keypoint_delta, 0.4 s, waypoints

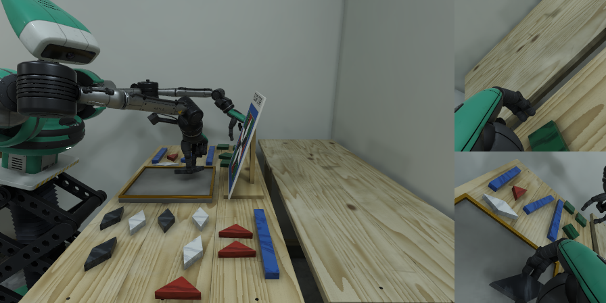R -117 299 876, -1 100 1, 0 -1 100, 33, tips 15 22 124, 23 70 125, 7 70 125, -10 43 56, -22 42 51. L 61 301 1288, 0 100 -1, -99 0 15, 60, tips 15 -9 124, 24 -84 125, 6 -84 125, -10 -40 66, -21 -39 59. Base. Camera 1155, 0 27 96, 100 0 0

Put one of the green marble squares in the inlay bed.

R498508502500500514500500486t501513497i499493498m499494499r500499501l500500500 L495524502497500500507500500t500500500i500500500m500499500r499500500l500500500 B500500500
